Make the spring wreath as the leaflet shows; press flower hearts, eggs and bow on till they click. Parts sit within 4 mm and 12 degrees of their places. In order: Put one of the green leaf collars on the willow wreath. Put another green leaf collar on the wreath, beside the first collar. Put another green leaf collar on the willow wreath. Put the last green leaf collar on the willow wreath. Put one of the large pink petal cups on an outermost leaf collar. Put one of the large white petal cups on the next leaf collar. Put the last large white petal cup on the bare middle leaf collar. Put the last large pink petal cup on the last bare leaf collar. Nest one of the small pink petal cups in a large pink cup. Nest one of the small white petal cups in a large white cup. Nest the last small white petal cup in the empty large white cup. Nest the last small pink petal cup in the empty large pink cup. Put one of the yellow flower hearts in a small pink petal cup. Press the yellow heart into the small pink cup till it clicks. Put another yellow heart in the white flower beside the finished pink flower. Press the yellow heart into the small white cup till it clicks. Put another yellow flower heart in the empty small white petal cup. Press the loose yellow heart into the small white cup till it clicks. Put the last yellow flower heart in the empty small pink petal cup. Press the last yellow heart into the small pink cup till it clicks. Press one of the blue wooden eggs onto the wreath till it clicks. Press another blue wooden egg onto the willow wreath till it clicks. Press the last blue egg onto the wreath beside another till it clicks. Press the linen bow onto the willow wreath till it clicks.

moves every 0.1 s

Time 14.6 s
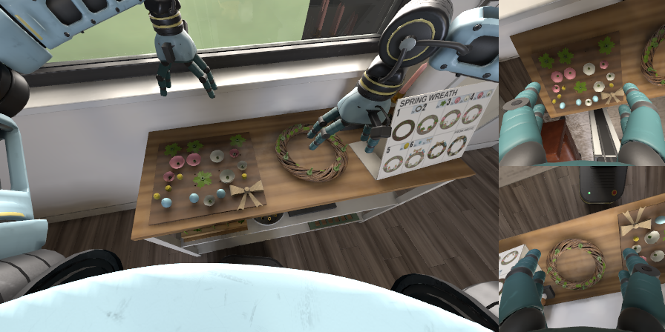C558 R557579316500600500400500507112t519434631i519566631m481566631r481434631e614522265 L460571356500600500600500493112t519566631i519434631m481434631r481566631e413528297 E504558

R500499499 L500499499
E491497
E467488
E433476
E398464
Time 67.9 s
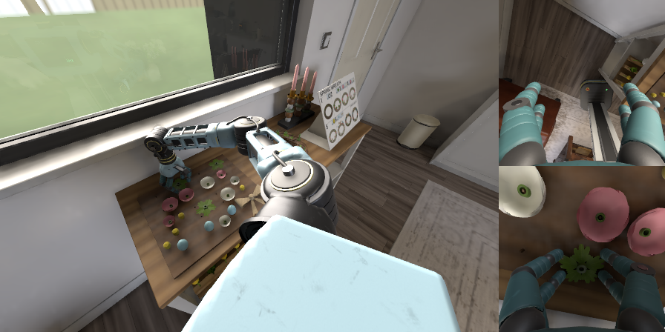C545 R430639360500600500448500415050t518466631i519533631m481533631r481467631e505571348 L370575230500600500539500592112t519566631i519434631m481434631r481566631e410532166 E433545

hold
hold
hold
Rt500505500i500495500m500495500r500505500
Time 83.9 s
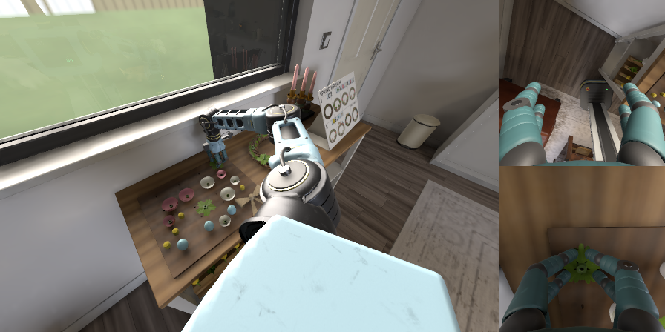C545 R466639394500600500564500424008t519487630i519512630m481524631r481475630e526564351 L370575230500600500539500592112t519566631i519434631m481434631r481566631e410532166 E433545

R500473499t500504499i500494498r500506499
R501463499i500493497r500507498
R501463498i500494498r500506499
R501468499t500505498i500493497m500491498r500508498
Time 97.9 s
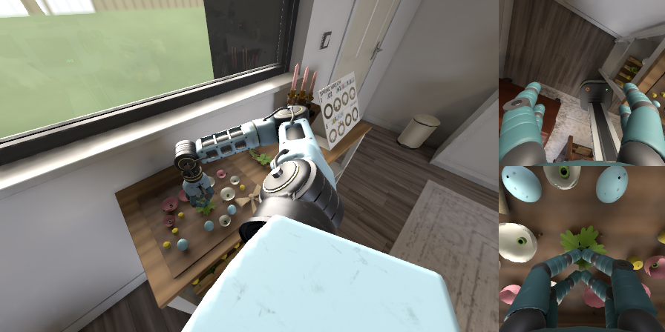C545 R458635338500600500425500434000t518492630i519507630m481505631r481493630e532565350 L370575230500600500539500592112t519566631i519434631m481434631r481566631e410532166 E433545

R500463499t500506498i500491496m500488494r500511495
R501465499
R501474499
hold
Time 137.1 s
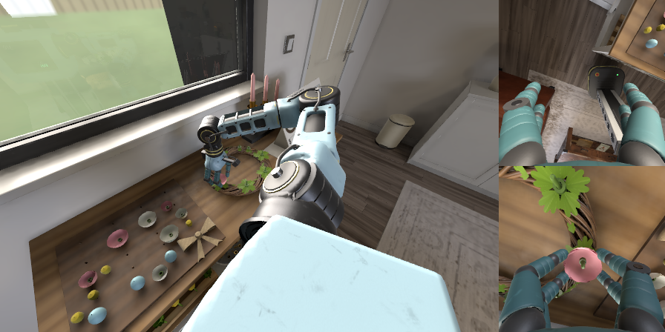C545 R473628358500600500462500407038t519473630i519528631m481530631r481474631e546551348 L404575186500600500539500592112t519566631i519434631m481434631r481566631e434545121 E433545

Rt500495500i500505500m500505500r500495500
Rt500489500i500511500m500511500r500487500
Rm500509501
Rt500494501i500506500m500504501r500492500
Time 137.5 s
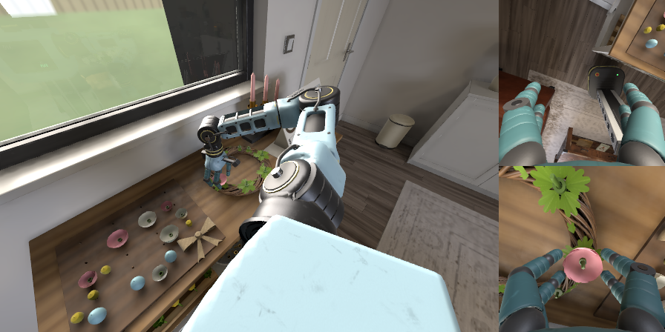C545 R473628358500600500462500407056t519464630i519536631m481539631r481464631e546551348 L404575186500600500539500592112t519566631i519434631m481434631r481566631e434545121 E433545

Rm500499500r500498500
Rm500498500
hold
R501498499
R501496499
R501487499
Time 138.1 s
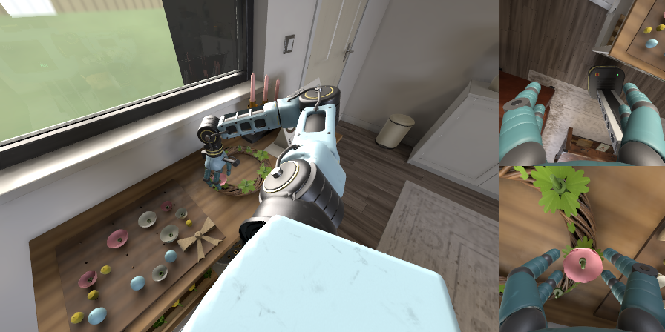C545 R473628358500600500462500407060t519462631i519538631m481538631r481462631e546551348 L404575186500600500539500592112t519566631i519434631m481434631r481566631e434545121 E433545

R499475499500499500500
R494460496500496500500
R486451490500492500500
R471459480500487500500
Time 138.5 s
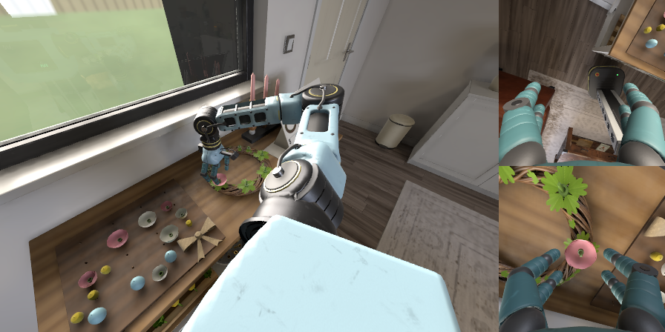C545 R471618357500600500465500406060t519462631i519538631m481538631r481462631e546550348 L404575186500600500539500592112t519566631i519434631m481434631r481566631e434545121 E433545

R456474471500484500500
R445490464500482500500
R439499461500482500500
R438504459500481500500e432537504
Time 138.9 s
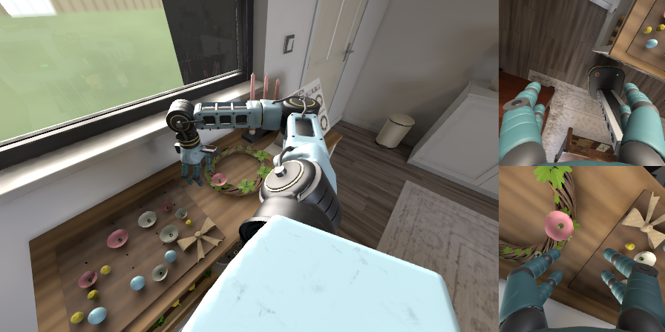C545 R456612347500600500483500401060t519462631i519538631m481538631r481462631e532560351 L404575186500600500539500592112t519566631i519434631m481434631r481566631e434545121 E433545

R439507459500481501500
R440511459500481501500
R441517460501482501500
R441522461501482501500
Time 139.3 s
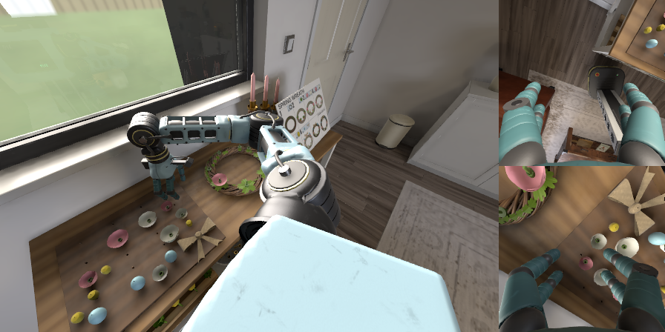C545 R437615335501600499503499400060t519462631i519538631m481538631r481462631e511570350 L405575186500600500539500592112t519566631i519434631m481434631r481566631e434545121 E433545

R443526463501482501500
R448526466500483501500
R456524470500485501500
R467519477500490501500
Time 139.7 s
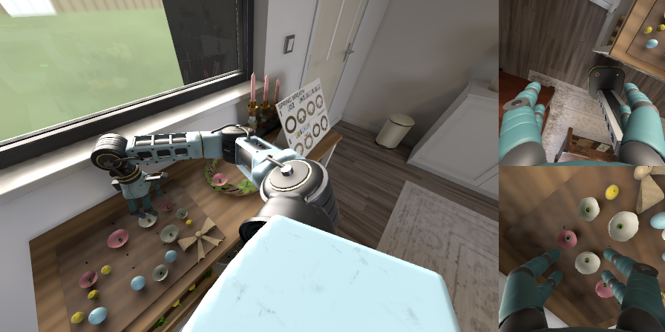C545 R420623324501600500522499402060t519462631i519538631m481538631r481462631e493576343 L405575186500600500539500592112t519566631i519434631m481434631r481566631e434545121 E433545

R477514484501494502500
R487509491
hold
R499502499500500501500
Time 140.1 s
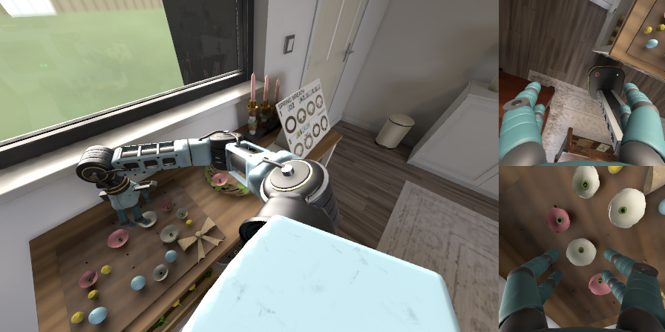C545 R414626320500600500527500404060t519462631i519538631m481538631r481462631e488577339 L405575186500600500539500592112t519566631i519434631m481434631r481566631e434545121 E433545

hold
R501500500
hold
hold
R502507501
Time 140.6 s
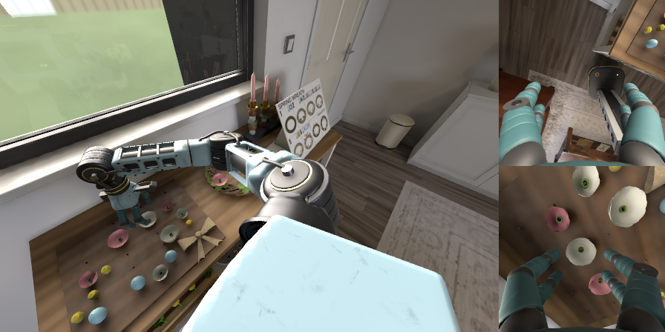C545 R414627320500600500527500404060t519462631i519538631m481538631r481462631e488577339 L405575186500600500539500592112t519566631i519434631m481434631r481566631e434545121 E433545

R503515502
R503523503
R502525503
R502523502
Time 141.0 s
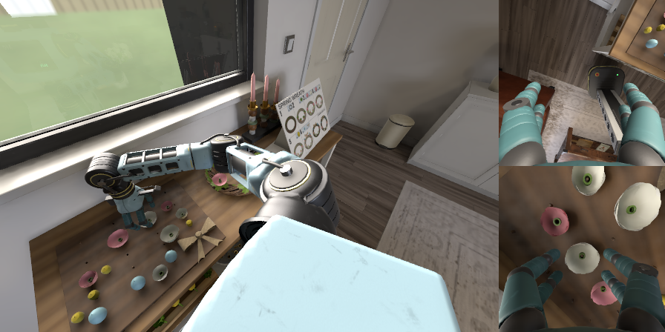C545 R414634321500600500527500404060t519462631i519538631m481538631r481462631e488579339 L405575186500600500539500592112t519566631i519434631m481434631r481566631e434545121 E433545

R502517500
R501510500
hold
hold
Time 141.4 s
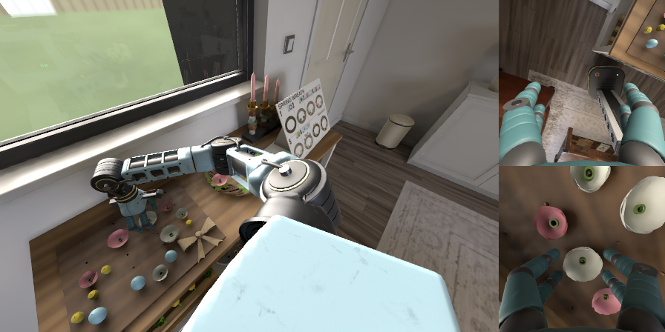C545 R414637321500600500527500404060t519462631i519538631m481538631r481462631e489581338 L405575186500600500539500592112t519566631i519434631m481434631r481566631e434545121 E433545

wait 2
Rt500505500i500495500m500495500r500505500
hold
Rt500505500m500495500r500505500
Rt500505500i500495500m500495500r500505500
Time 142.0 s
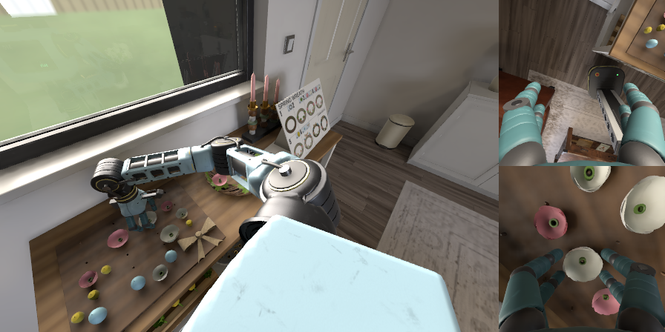C545 R414637321500600500527500404051t519467631i519534631m481534631r481466631e489581338 L405575186500600500539500592112t519566631i519434631m481434631r481566631e434545121 E433545

Rt500505500i500495500m500495500r500505500
Rt500505500i500495500m500495500r500505500
Rt500506500i500495500m500495500r500505500
Rt500506500i500500499m500494500r500500499
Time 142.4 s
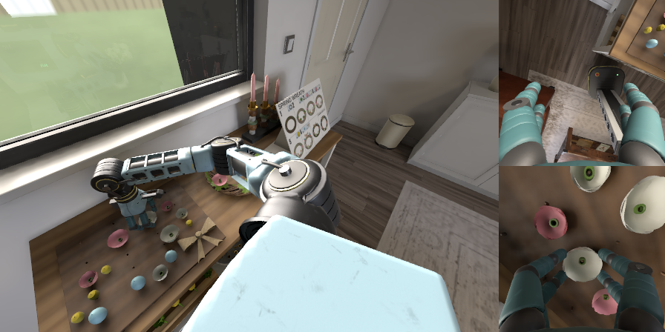C545 R414637321500600500527500404042t519472631i519530632m481530631r481470631e489581338 L405575186500600500539500592112t519566631i519434631m481434631r481566631e434545121 E433545

Rt500501500i500499500m500499500r500501500
Rt500503499i500493499m500494499r500507499
Rt500506498i500486497m500488497r500513498
Rt500509497i500484496m500485496r500515497
